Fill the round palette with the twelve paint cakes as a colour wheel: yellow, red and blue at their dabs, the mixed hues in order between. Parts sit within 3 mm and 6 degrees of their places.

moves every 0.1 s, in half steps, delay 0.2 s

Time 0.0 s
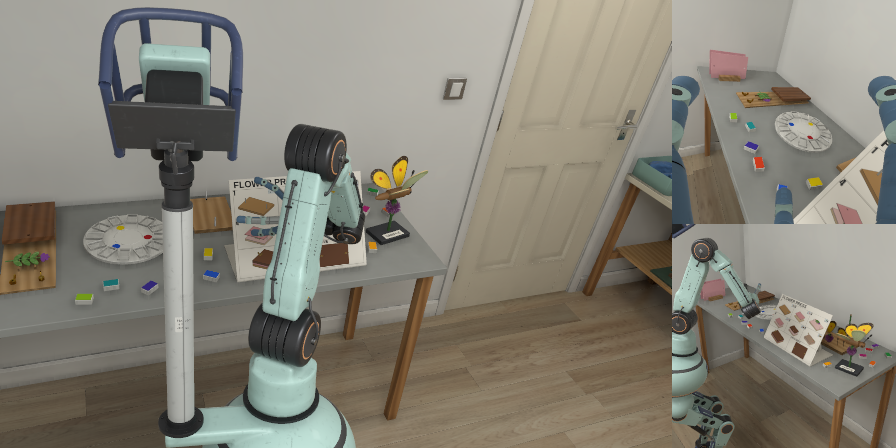C533 R471700572402507520521526594142t500418647i571541647m429541647e506626514

hold
R500494500
R500482500e500482500
R500466500e502464502
R500452504e502452500
R500444504500500500500e498450494
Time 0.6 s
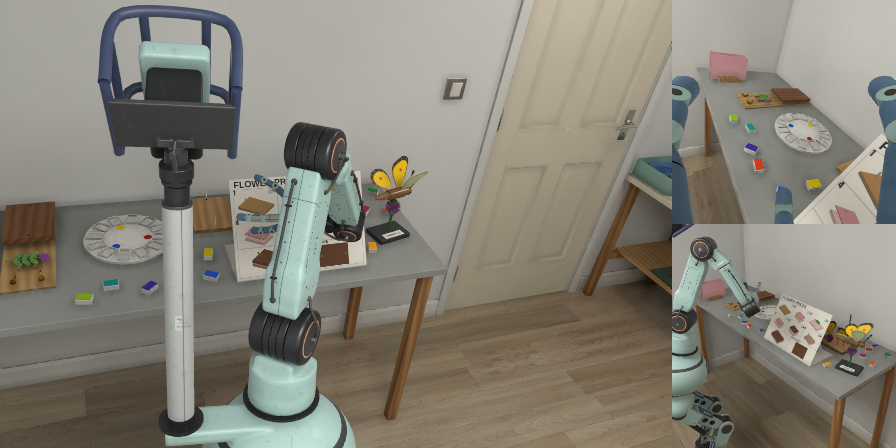C533 R471697572402507520521526594142t500418647i571541647m429541647e506625513

R500446500e500452496
R500456500e504454504
R500460502e506454506
R500460502e507452509
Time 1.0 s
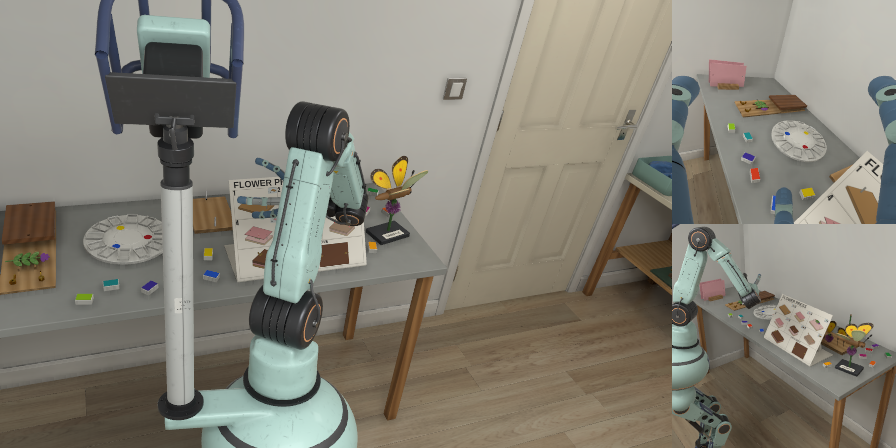C533 R471686572402507520521525594142t500418647i571541647m429541647e506614512

R500466500e509454513
R500474498e513456519
R500492498e511474517
R500502498
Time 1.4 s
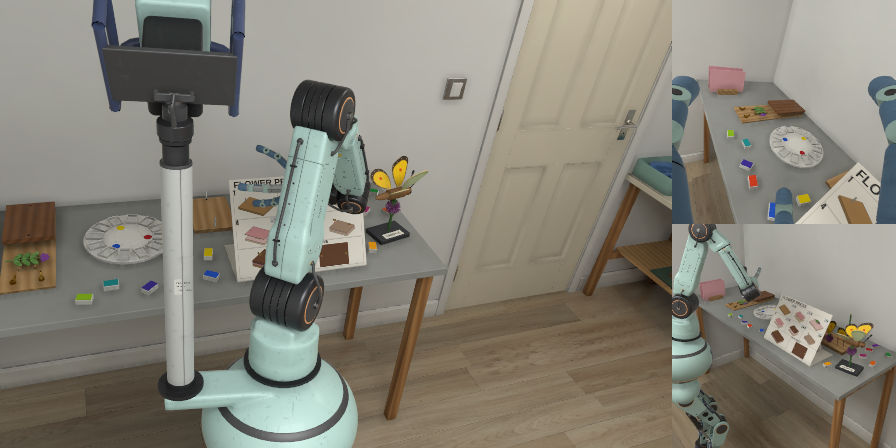C533 R471677572402507520521525594142t500418647i571541647m429541647e508602515

hold
hold
hold
R494492506498500496500t500503500i497498500m503498500
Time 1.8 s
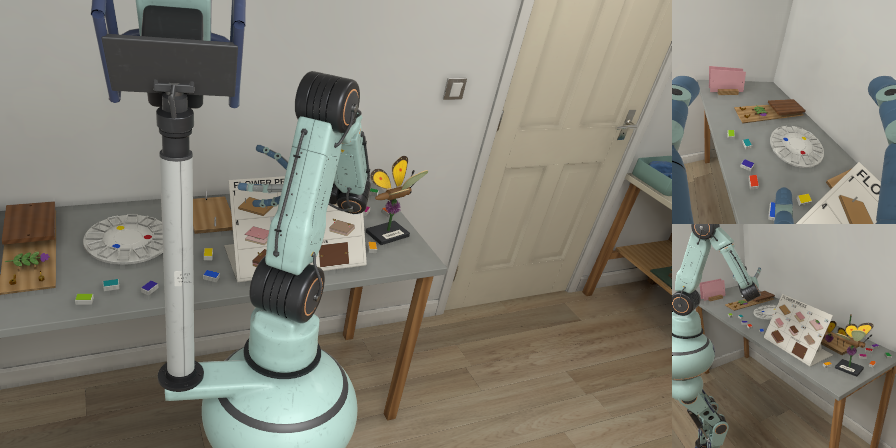C533 R471677572402507520521526594142t500418647i571541647m429541647e509601517

R486490505495500488500t500512500i490494500m510494500
R472504504492500475500i490494500m510494500
R458524505489500463500t500510499i491495499m509495499
R447544510487502455500t500507499i491495499m509495499
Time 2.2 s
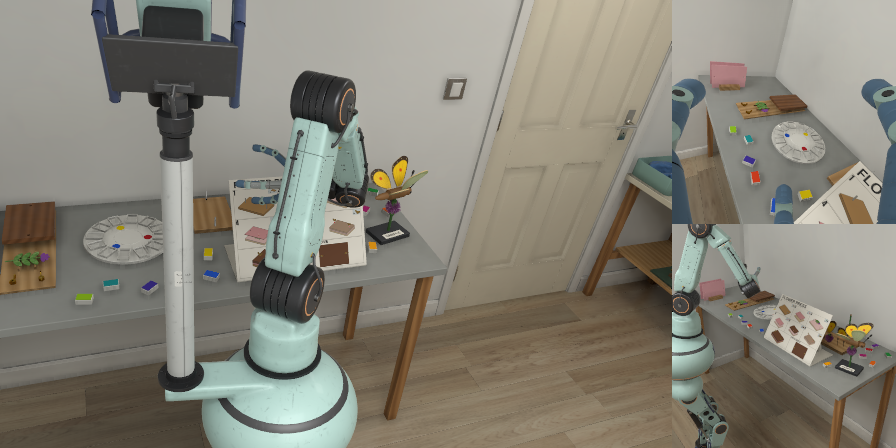C533 R469676572403514520523527594132t500426647i564537647m436537647e507599513

R441556511488504451500t500506500i490495500m510495500
R439564509488508449500t500505500i489494500m511494500
R441566507490510451500t500506500i489494500m511494500
R443568508494512453500t500507500i490494500m510494500
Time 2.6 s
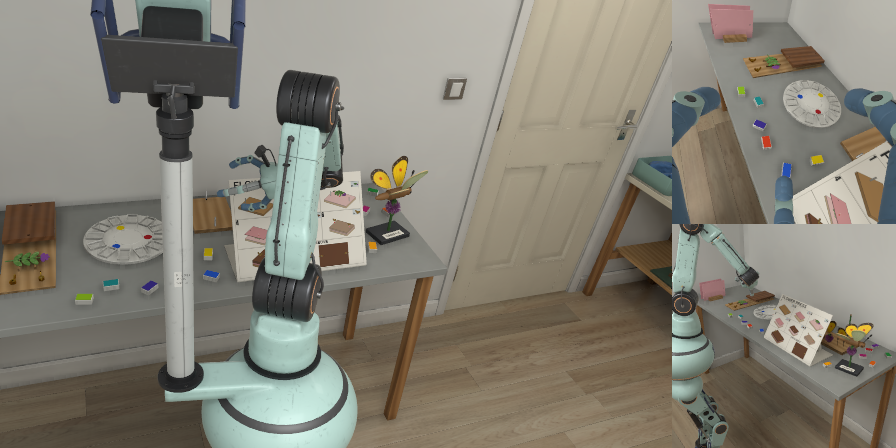C533 R456690574416551518535525590106t500436647i551530647m449530647e498596502

R445568510495516456500t500508500i490494500m510494500
R445572508499518458500t500509500i490494500m510494500
R445574508503520460500t500509500i496497500m504497500
R447572506505520464500t500509500i496497500m504497500
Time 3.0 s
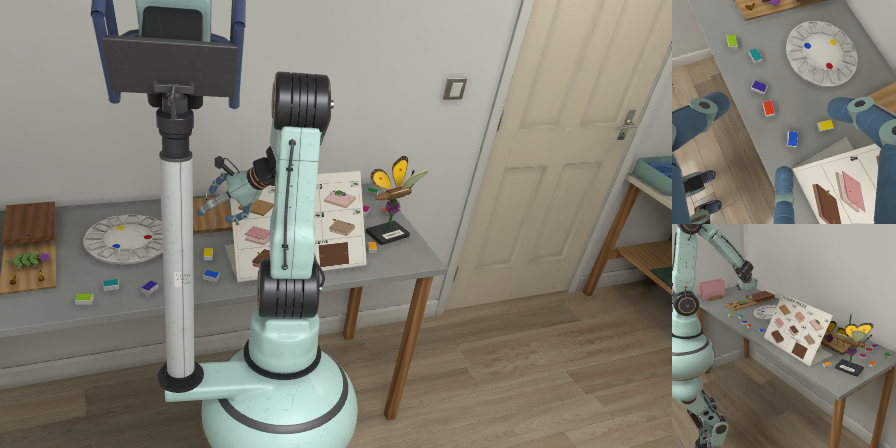C533 R446704576437574523549516586084t500444646i540524647m460524647e496596501

R447574506507520466500t500511500i497498500m503498500
R447576506510520471500t500502500i495497499m505497499
R447576506514522477500t500511499i483491496m517491496
R450576504515522481500t500503500i496498500m504498500
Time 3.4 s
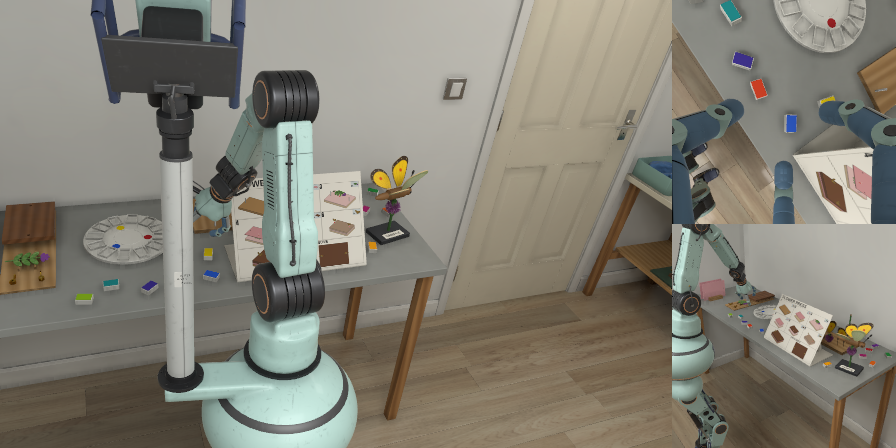C533 R435720578462586534563497578068t500456646i535520647m465520647e489598508

R452576504515520483500t500514497i487493496m513493496
R451578506515518487500t500500501i508505502m492505502
R453580506515516491500
R456580505512514497500
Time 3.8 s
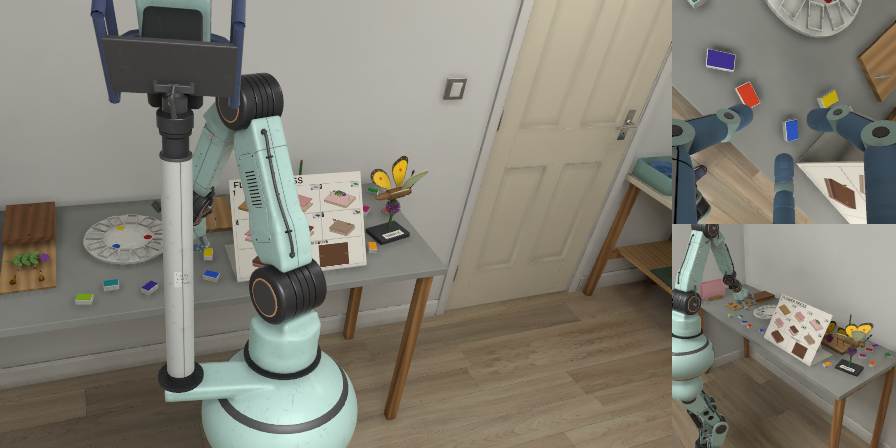C533 R425737580481586548573480566044t500465645i524514644m476514644e472606520

R460580505512512499500t500498500
R466574503510512499500
R472566502506508498500i501500500m499500500
R484548503504504500500
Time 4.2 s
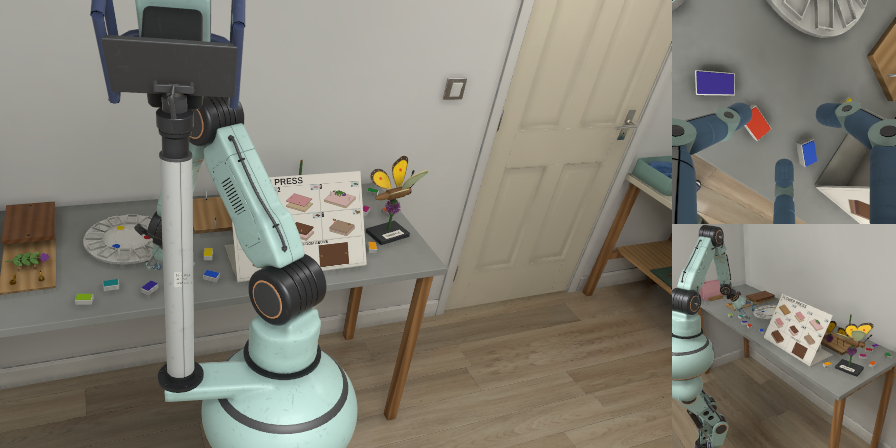C533 R416754582489581557578472555062t500461647i533520647m467520647e452620529

R492532501502502500500
R498516500
hold
R500500500500500500500
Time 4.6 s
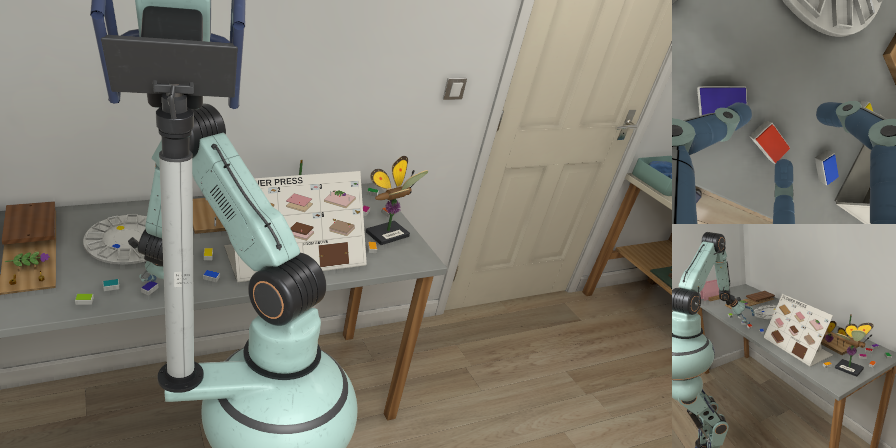C533 R412763582491580559580470552062t500461647i534519647m466519647e443630532

hold
R502502500t500498500i501501500m499501500
R508506505
R515510509
R525516514
R529522516
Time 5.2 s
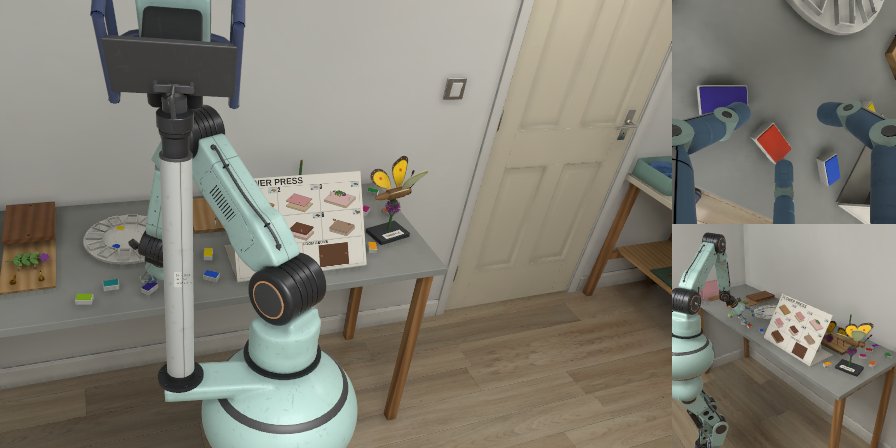C533 R414765583492580559580470552064t500460646i534520647m466520647e442632534

R519524512
R508522505
R502512502
R500504500
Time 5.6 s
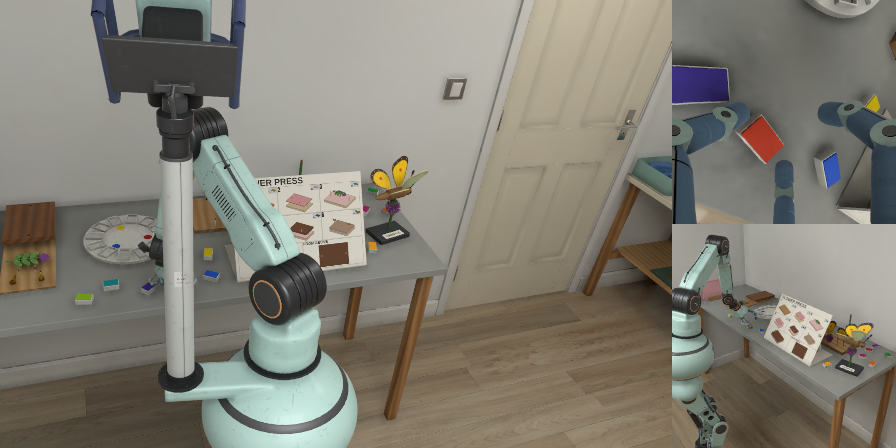C533 R418769585491580559580470552065t500459646i535520647m465520647e443634537

hold
hold
Rt500506500i495497500m505497500
Rt500501500i498499500m502499500
Rt500505499i494496499m506496499
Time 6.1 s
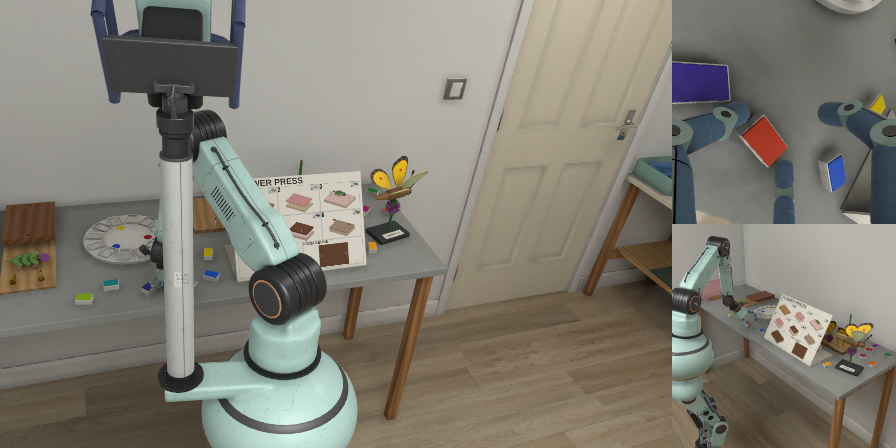C533 R418770585491580559580470552065t500459646i535520647m465520647e442636538

Rt500505500i496497500m504497500
Rt500504500
Rt500504500i496498500m504498500
Rt500504500i496498500m504498500
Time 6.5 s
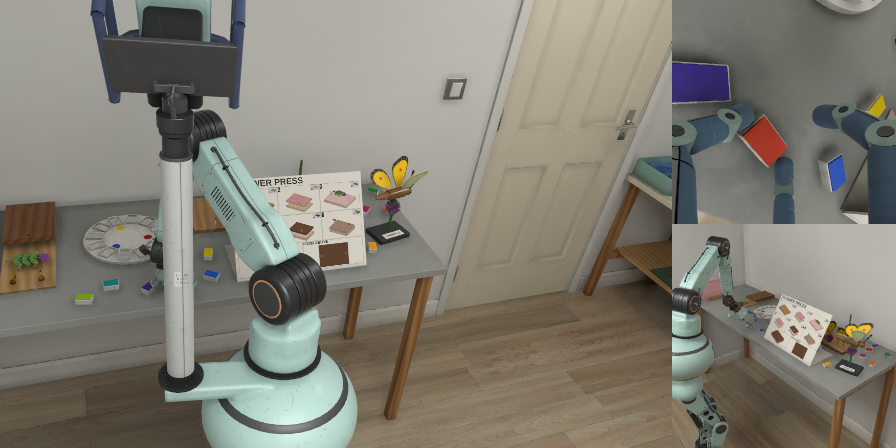C533 R418770585491580559580470552054t500465646i530517646m470517646e442636538

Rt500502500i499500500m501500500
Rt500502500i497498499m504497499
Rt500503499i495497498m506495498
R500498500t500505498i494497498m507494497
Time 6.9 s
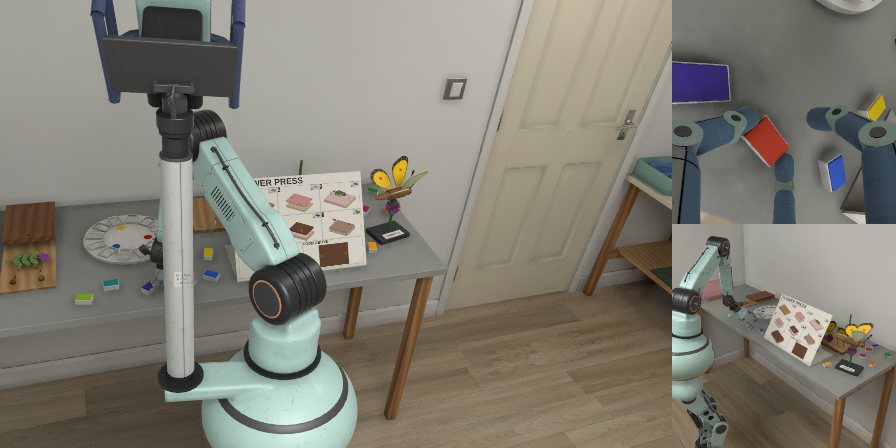C533 R418770585491580559580470552047t500468647i526515646m473516647e442636538

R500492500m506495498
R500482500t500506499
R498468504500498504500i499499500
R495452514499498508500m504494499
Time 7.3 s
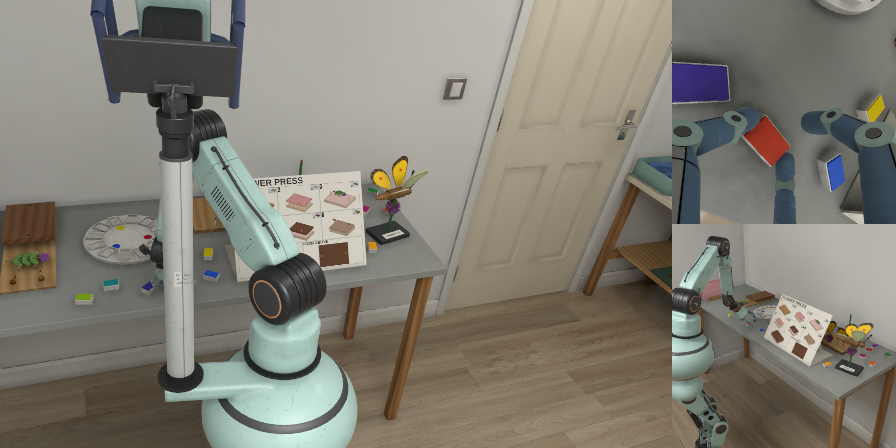C533 R418770585491580559580470552041t500468646i521512645m475516646e443635538

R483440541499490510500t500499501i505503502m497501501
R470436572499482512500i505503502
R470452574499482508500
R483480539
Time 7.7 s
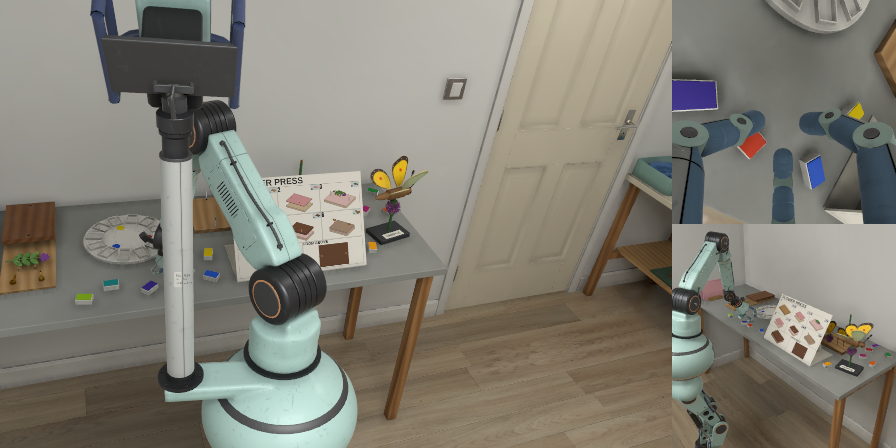C533 R416760589485580559580474555035t500473646i521512645m478511645e449628536

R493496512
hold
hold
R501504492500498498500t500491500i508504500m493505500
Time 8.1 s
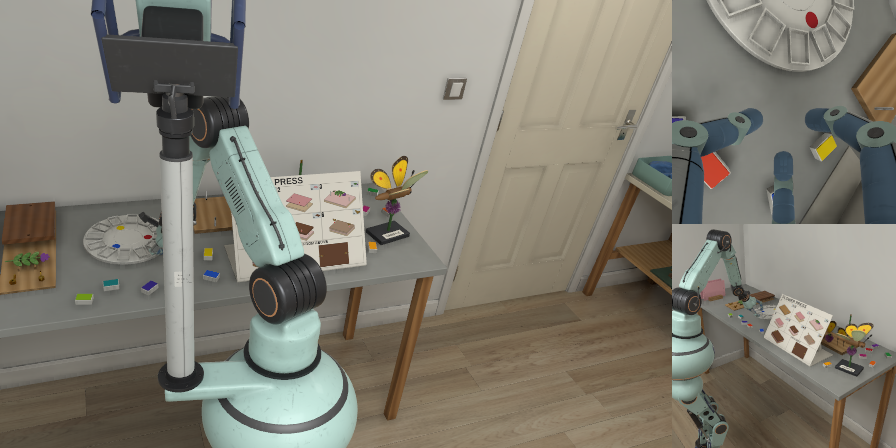C533 R412754599478579557576477561042t500471647i525514646m475514646e454626538

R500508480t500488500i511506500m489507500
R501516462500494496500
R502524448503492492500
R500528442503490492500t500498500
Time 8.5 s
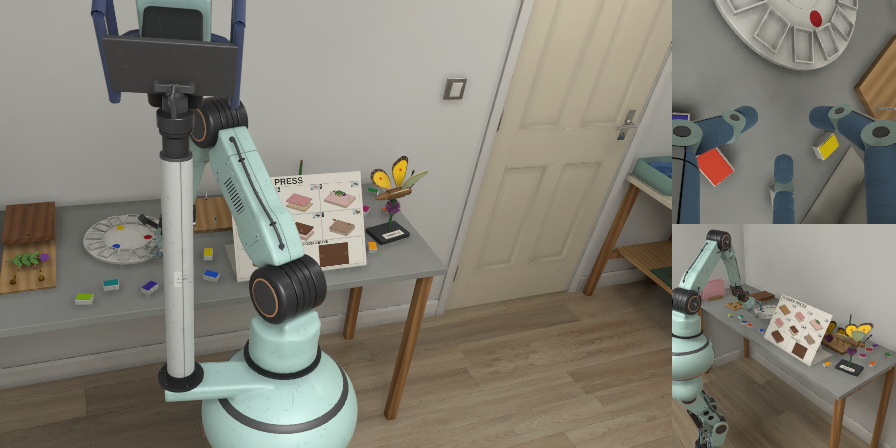C533 R412755596478579557575476562059t500462647i532518646m468519646e452626537

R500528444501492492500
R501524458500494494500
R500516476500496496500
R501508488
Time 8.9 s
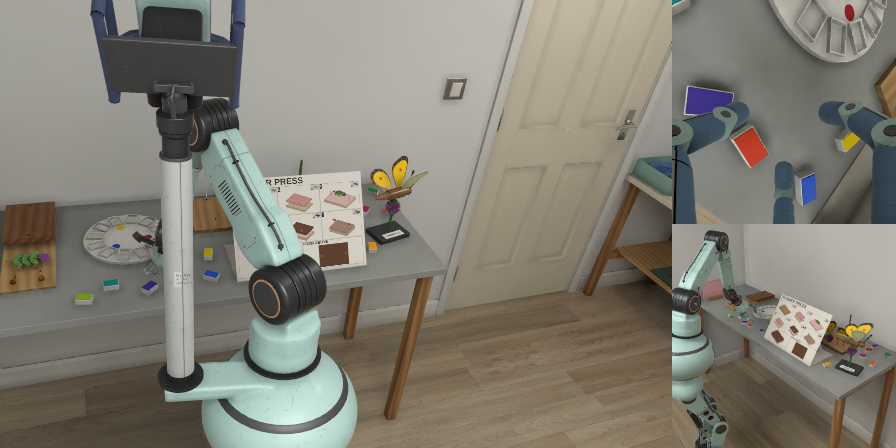C533 R412760585479580557569471566067t500459647i536520646m464521646e448627535

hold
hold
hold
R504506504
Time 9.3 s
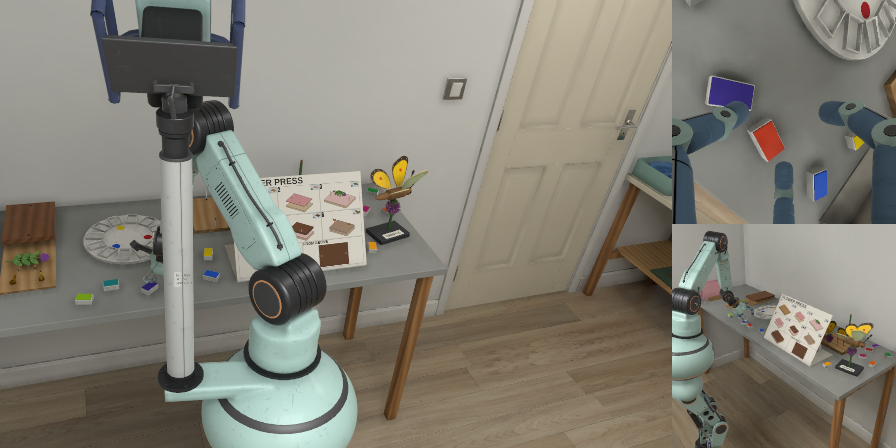C533 R412762582479580556568470567067t500459647i536520646m464521646e446629534

R509514511
R517526517
R521532520
R513530513
R504522504
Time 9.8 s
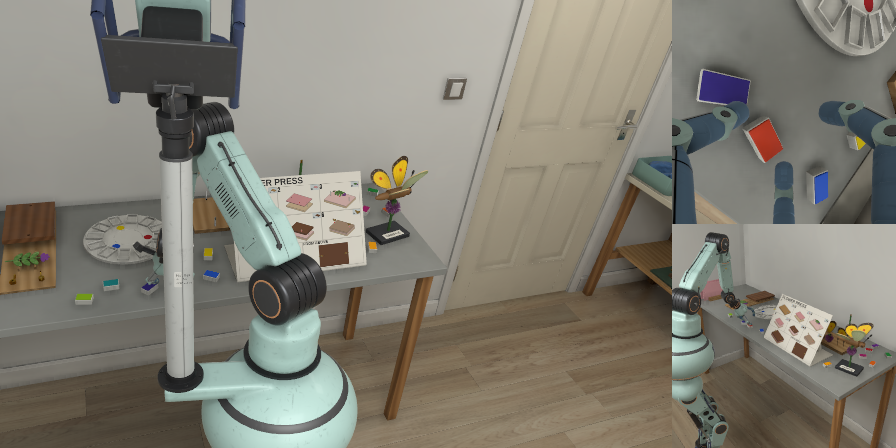C533 R414765584480580556568470567067t500459647i536520646m464521646e446631537

R500514498
hold
hold
hold
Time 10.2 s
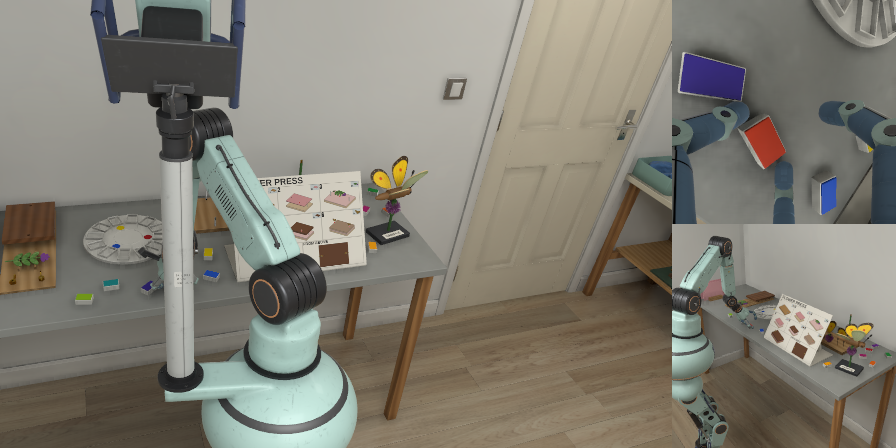C533 R416770585480580556568470567067t500459647i536520646m464521646e445635540

Rt500512500i490494500m510494500
hold
Rt500507500i491495500m509495500
Rt500503499i496498499m504498499
Rt500504498i496498498m505496498
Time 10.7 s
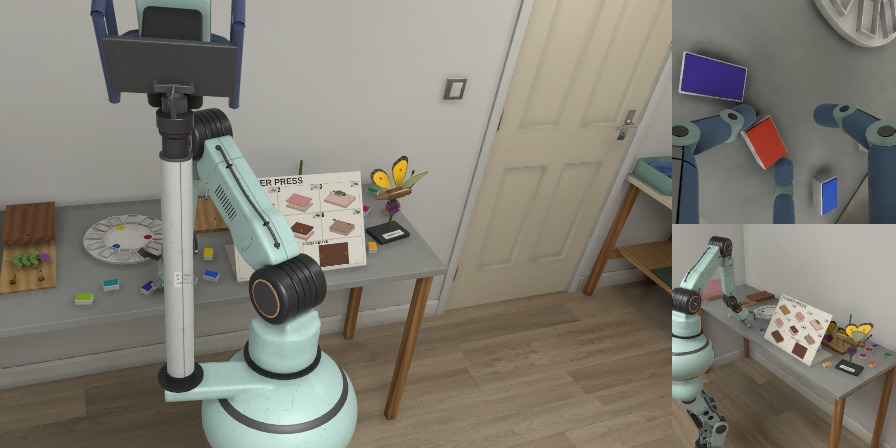C533 R416771585479580556568470567051t500467647i529517647m470517646e445635540

Rt500505498
R500496500t500506499i496498499m505495499
R500490500
R497478508500498502500
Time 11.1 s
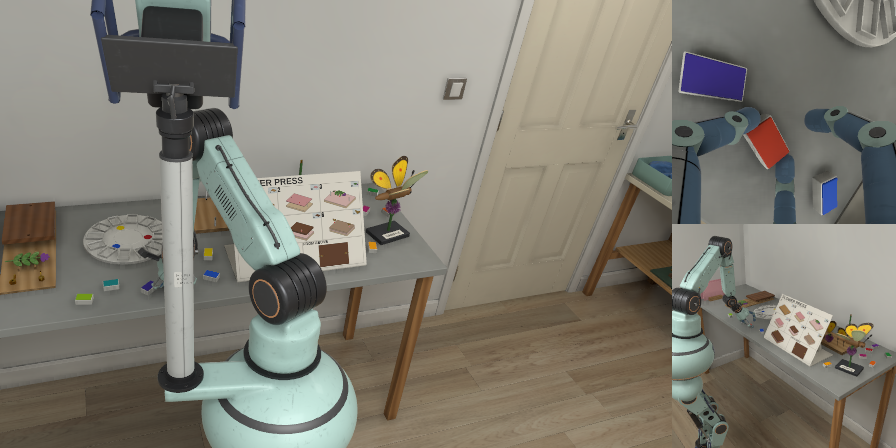C533 R416771585479580556568470567045t500469646i524514645m473517646e445635540

R492466519m505494498
R482462545500494502500
R468460578500484500500
R456466601500478498500
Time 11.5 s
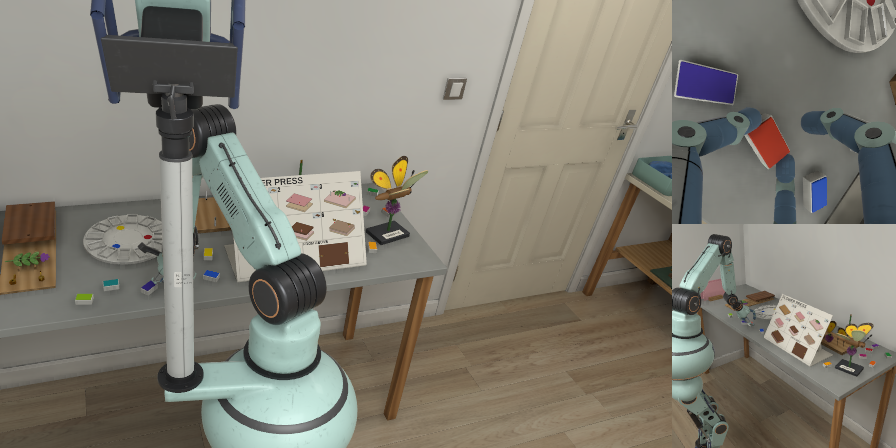C533 R415766587478580556567471568042t500470647i521512645m473517647e448632539

R451472617500478498500
R451480621500478498500
R448484622502476500500
R449488620502478500500m504493498
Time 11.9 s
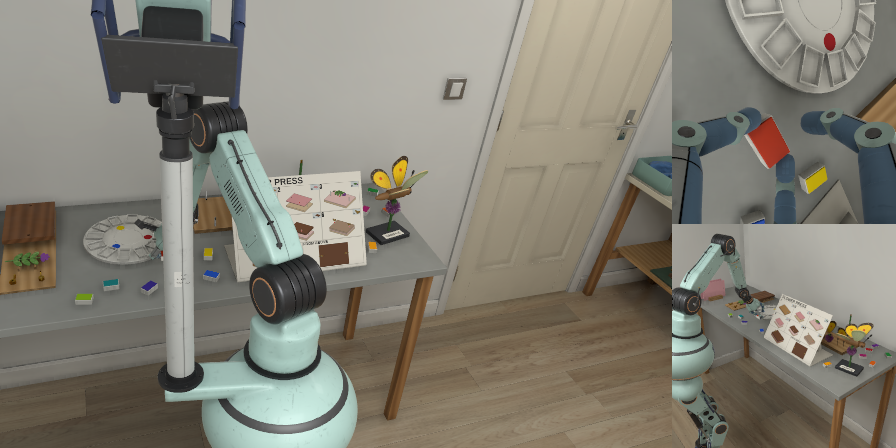C533 R406759607472580553557470576042t500470647i521512645m473517646e453632544

R446492624500476500500
R449500612500478502500
R452506601502480502500
R462514577502484502500
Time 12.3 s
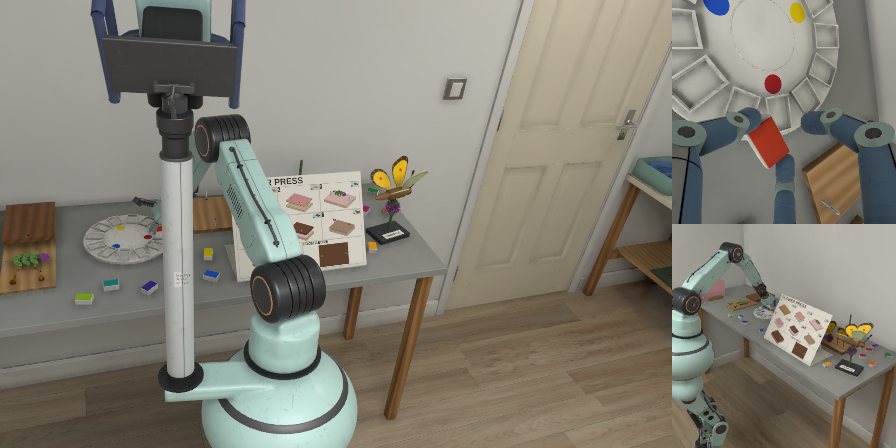C533 R396757634463580547543470585042t500470647i521512645m473517646e454644554

R476524546
R488526523500496502500
R495520510
R498510502
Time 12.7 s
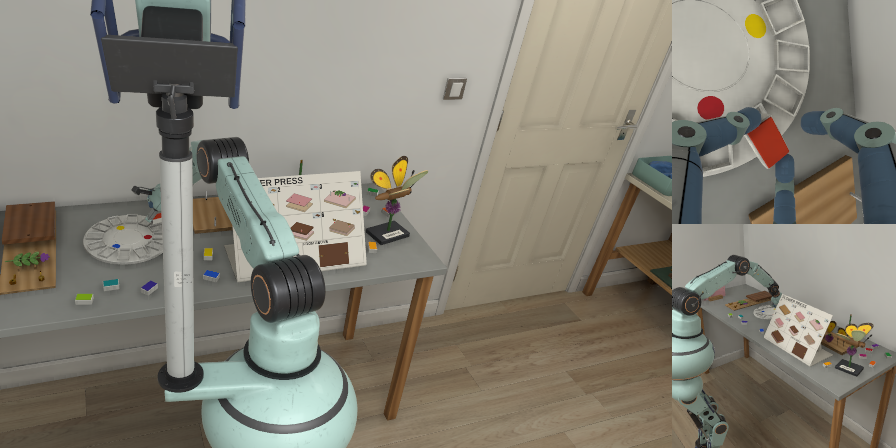C533 R388760650458580542533470589042t500470647i521512645m473517646e453662562

R498504500
hold
hold
hold
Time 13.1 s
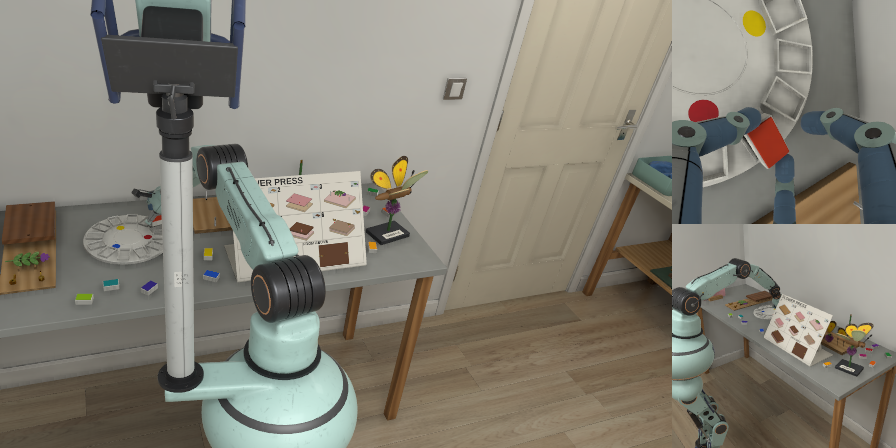C533 R387762652457580542533470590042t500470647i521512645m473517646e453665563

R502508502498496500500
R502516504496494498500
R502520502496496498500
R500516502
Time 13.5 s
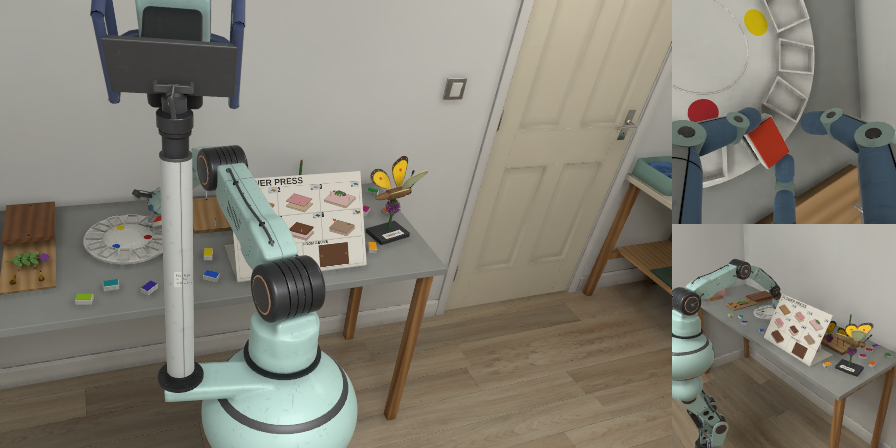C533 R388764652457581540531471591042t500470647i521512645m473517646e453666563

R498512502
R498508502
R500504498
R502502496
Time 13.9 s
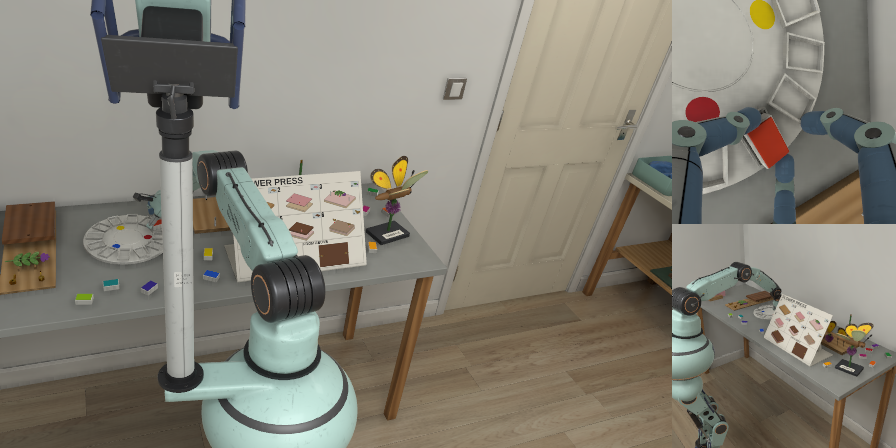C533 R387767652457581539529472591042t500470647i521512645m473517646e453670564

R500502498m503493498
R500502500
hold
hold
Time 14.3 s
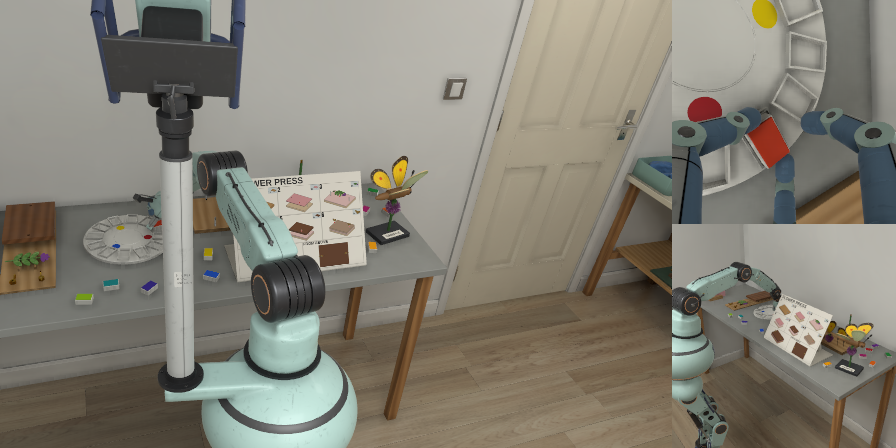C533 R388768652457581539530472591042t500470647i521512645m473517646e453671564

R500498500t500504499m503495499
Rt500501500m501498500
R500496500t500499500i501501500m499501500
R500494500t500497500i503502500m497501500
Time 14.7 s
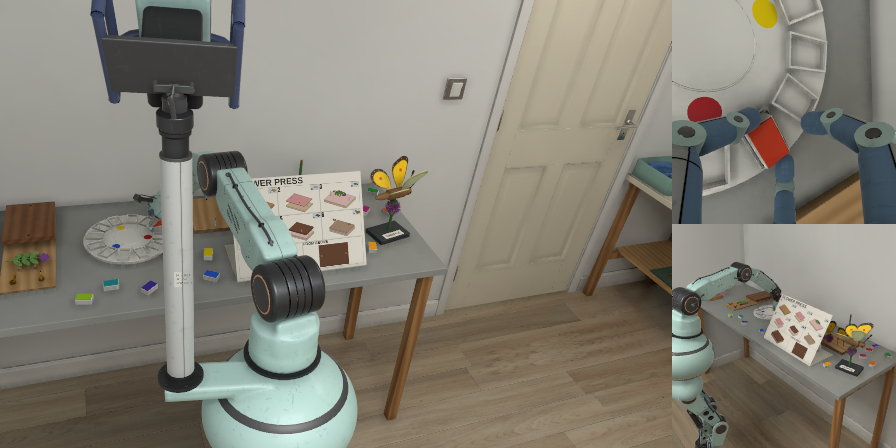C533 R388767652457581539529472591042t500470647i521512645m473517647e453671564

R500488500t500495500i505503501m496502500
R500478500t500493500i509505501m494503500
R500456500t500495500i508505502m497501500
R498430498500498500500i507504501
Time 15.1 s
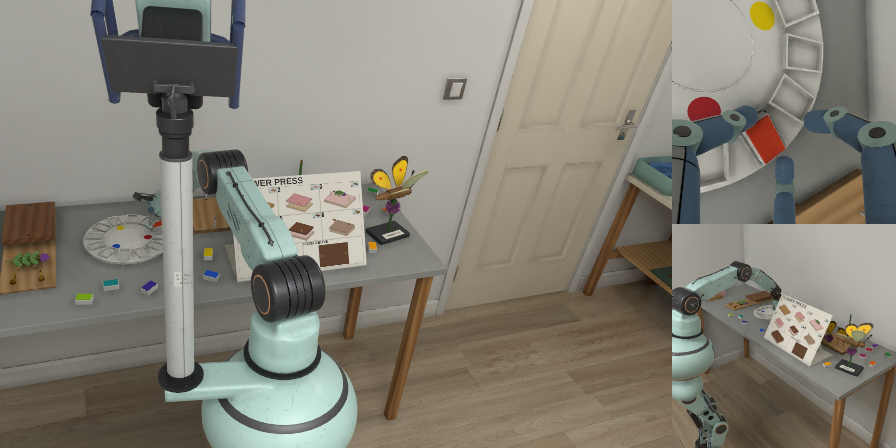C533 R388765652457581539530472591050t500465647i525514645m469518647e453670564

R497400490500496500500
R493384481498494500500
R489378467498486498500
R484384451496476496500
